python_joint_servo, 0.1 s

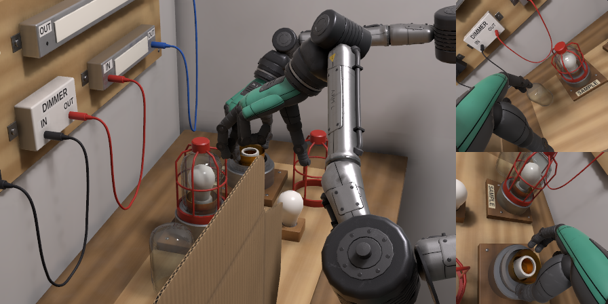R joints 86 48 -90 55 122 -59 -60, 615 -314 99, 0 1 -100, 56 83 1, 64, tips 15 7 124, 24 86 125, 6 86 125, -10 41 63, -22 39 57. L joints 72 16 -54 105 36 -109 60, 497 -1 256, 0 0 -100, -100 0 0, 96, tips 15 12 123, 23 -106 124, 6 -106 125, -10 -41 67, -21 -39 60. Torso joints 309. Base. Camera 247 929 736, 28 -85 -45, -95 -31 -1
right.servo_j([1.493, 0.845, -1.575, 0.964, 2.122, -1.038, -1.050])
right.gripper.move(0.064)
right.move_thumb(0.015, 0.007, 0.124)
right.move_index(0.024, 0.086, 0.125)
right.move_middle(0.006, 0.086, 0.125)
right.move_ring(-0.010, 0.041, 0.063)
right.move_little(-0.022, 0.039, 0.057)
left.servo_j([1.251, 0.286, -0.936, 1.827, 0.630, -1.894, 1.042])
left.gripper.move(0.096)
left.move_thumb(0.015, 0.012, 0.123)
left.move_index(0.023, -0.106, 0.124)
left.move_middle(0.006, -0.106, 0.125)
left.move_ring(-0.010, -0.041, 0.067)
left.move_little(-0.021, -0.039, 0.060)
torso.move(0.309)
base.move(0.000, 0.000, 0.000)

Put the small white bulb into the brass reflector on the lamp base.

right.move_thumb(0.015, 0.006, 0.124)
right.move_ring(-0.010, 0.041, 0.065)
right.move_little(-0.021, 0.038, 0.059)
left.move_middle(0.005, -0.106, 0.125)
left.move_little(-0.021, -0.038, 0.061)
